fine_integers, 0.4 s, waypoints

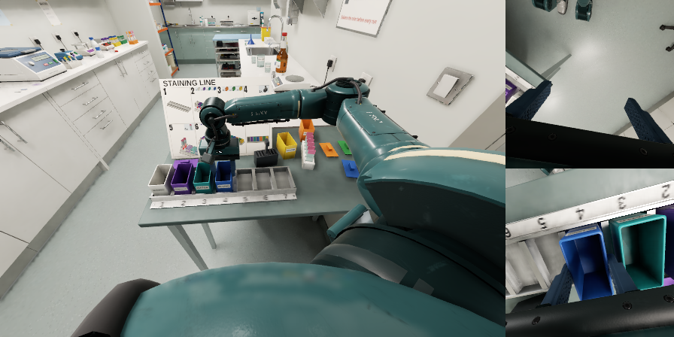R 470 -188 66, 0 0 -100, 51 86 0, 49. L 346 233 282, 0 0 -100, 0 100 0, 110. Base. Head -34 45. Camera 97 -46 467, 59 -40 -70, -57 -82 0
47033,-18764,6586,-8219,-30272,-18,4923,34562,23312,28190,-23,31412,-1,11000,0,0,0,-6010,7781

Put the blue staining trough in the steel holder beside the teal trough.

46996,-18774,6553,-8213,-30275,-20,5923,34549,23315,28198,-24,31410,-2,11000,1,-1,0,-6005,7781
